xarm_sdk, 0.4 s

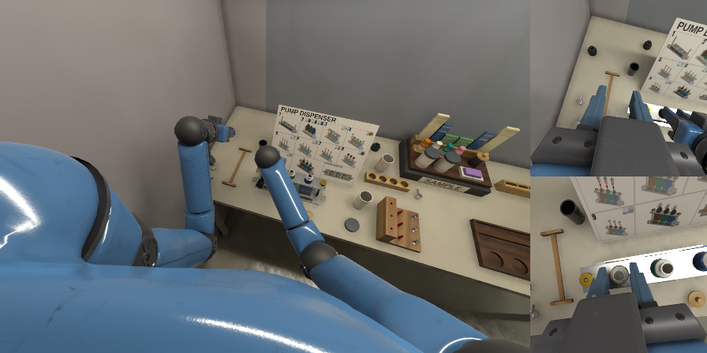R 564 129 968, 51 0 -86, 1 -100 0, 33. L 543 313 1122, 71 2 -71, 4 -100 0, 38. Base. Head 18 58. Camera 96 21 1653, 50 16 -85, 31 -95 0
right.set_servo_cartesian([564.3, 129.0, 968.2, -179.9, -30.5, 0.4])
right.set_gripper_position(298)
left.set_servo_cartesian([543.3, 313.0, 1122.3, 179.8, -45.1, 2.2])
left.set_gripper_position(340)
base.move(0.0, 0.0, 0.0)
head.move(17.8, 58.3)

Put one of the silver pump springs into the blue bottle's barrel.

right.set_servo_cartesian([560.5, 58.6, 1004.2, -180.1, -30.1, 0.5])
right.set_gripper_position(252)
left.set_servo_cartesian([543.2, 312.7, 1122.4, 179.8, -45.1, 2.2])
base.move(0.0, 0.1, 0.0)
head.move(17.7, 58.2)
